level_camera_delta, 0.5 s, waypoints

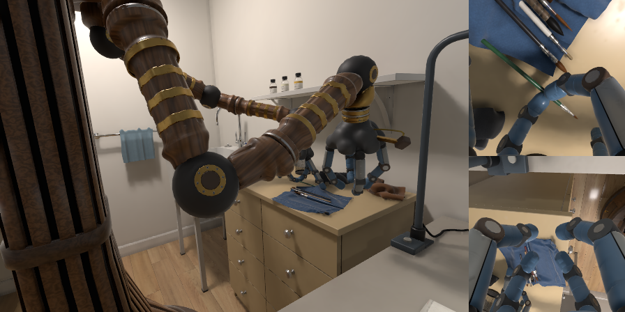R 309 210 614, 11 97 23, -96 5 28, 40, tips 0 -30 179, 30 0 179, 0 30 178, -30 0 179. L 263 321 1012, 0 100 0, -86 0 -51, 0, tips 0 9 164, 133 0 169, 0 -9 164, -122 0 174. Base. Camera 494, -1 18 98, 100 7 0

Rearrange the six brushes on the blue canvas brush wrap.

R500500500500500500501t500499500i500500500m500500500r500500500 L490498517500500500500t500496497i501500499m500506496r500500500 B501500500
